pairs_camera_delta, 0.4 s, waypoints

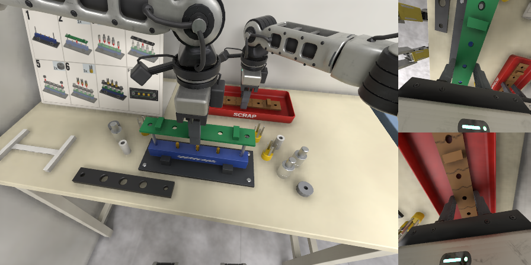R 147 -106 592, 0 66 75, 17 -74 65, 41. L -4 -6 372, 0 65 76, 16 -75 65, 41. Base. Head 1 49. Camera 1250, 0 -65 -76

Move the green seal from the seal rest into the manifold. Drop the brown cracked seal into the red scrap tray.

R: position x=+0 y=+3 z=+3 rotation rx=+0.1 ry=+0.0 rz=+0.0 grip=-40 | L: position x=+0 y=+2 z=+3 rotation rx=+0.1 ry=+0.0 rz=+0.0 grip=-10 | base forward=+0 left=+0 turn_left=+0.0
